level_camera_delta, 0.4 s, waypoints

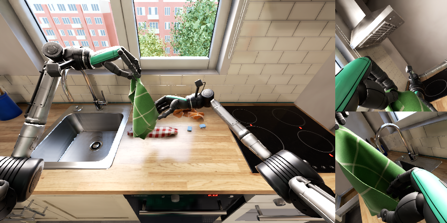R -44 344 408, -72 36 -59, -65 -7 76, 31, tips 15 24 125, 21 70 125, 4 70 126, -13 70 122, -27 72 109. L -104 173 404, 70 71 10, -70 71 -10, 0, tips 12 -37 125, 17 -50 125, 3 -49 126, -12 -47 122, -28 -48 109. Base. Head 0 39. Camera 734, 0 63 77, 100 0 0

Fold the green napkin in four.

R500500500500500500484t500508500i500493500m500489500r500491500l500493500 Lt506474490i503515494m502508496r500500500l500500500 E501500
